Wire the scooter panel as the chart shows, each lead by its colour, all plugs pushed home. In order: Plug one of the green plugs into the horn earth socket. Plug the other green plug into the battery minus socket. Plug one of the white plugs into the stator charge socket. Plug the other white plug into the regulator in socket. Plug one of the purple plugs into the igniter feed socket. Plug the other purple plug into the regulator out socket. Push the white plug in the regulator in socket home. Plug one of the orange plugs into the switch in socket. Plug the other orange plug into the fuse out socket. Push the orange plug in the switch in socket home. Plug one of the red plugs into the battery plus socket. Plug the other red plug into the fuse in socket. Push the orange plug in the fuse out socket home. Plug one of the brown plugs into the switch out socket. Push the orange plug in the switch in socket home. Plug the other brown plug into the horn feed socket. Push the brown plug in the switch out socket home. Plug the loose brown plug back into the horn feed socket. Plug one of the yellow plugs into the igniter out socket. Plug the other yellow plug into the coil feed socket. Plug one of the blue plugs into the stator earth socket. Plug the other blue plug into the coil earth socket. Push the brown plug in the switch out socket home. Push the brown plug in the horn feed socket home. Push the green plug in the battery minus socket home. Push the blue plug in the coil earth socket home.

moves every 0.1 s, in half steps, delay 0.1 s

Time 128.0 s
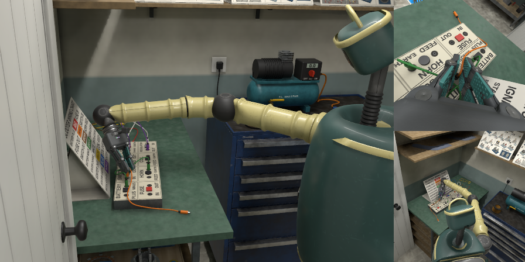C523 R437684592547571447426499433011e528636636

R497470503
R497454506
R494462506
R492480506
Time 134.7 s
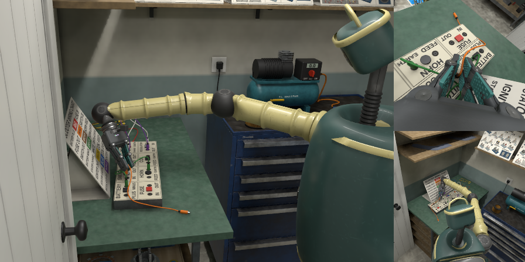C523 R436684593547571447426500433011e528632634

R501508499
R501508499
R504508496
R506508494
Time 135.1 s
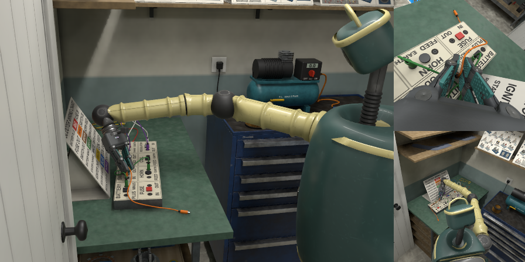C523 R436685593547571447426499433011e528632635

R507508493
R508508491500500497490
R508512491
R506516494
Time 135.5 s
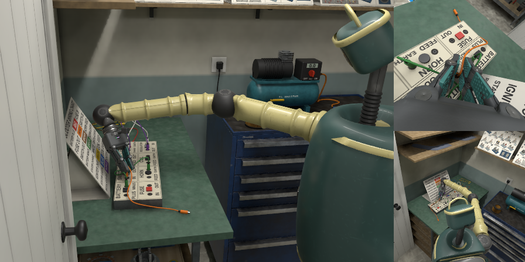C523 R436685592546572448426499433011e529632636

R506520494
R506522494e500520500
R506522494
hold
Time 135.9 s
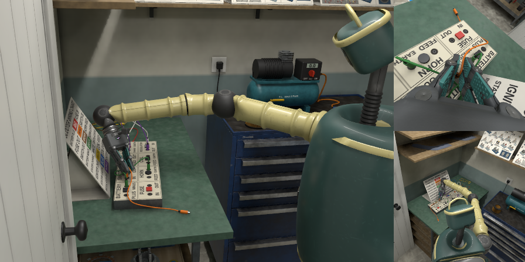C523 R436686592546572448426499433011e528633636

hold
hold
hold
R507516493
hold
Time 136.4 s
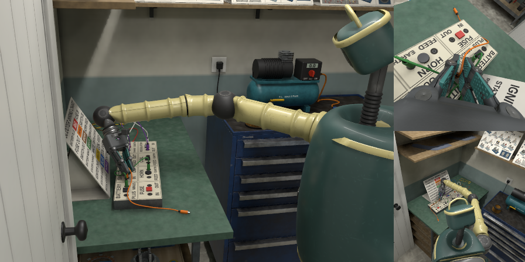C523 R436686592546572448426499433011e529633636

R508516491
hold
hold
hold
